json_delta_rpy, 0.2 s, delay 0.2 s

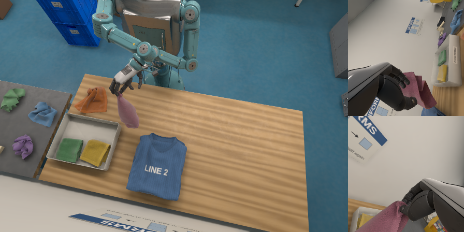R 623 1 1221, 43 -32 -85, 68 -51 53, 2, tips 14 42 122, 19 59 125, 4 60 125. L 482 -1 1040, 76 10 -64, -56 60 -57, 36, tips 15 -22 125, 21 -72 126, 4 -73 125. Base. Camera 980 336 1982, -36 -8 -93, -20 98 -1

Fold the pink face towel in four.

{"right": {"grip": 0.00}, "left": {"position": {"x": 1.8, "y": -15.3, "z": 2.0}, "rotation": {"roll": 7.4, "pitch": -1.5, "yaw": 1.2}, "grip": 0.38}}
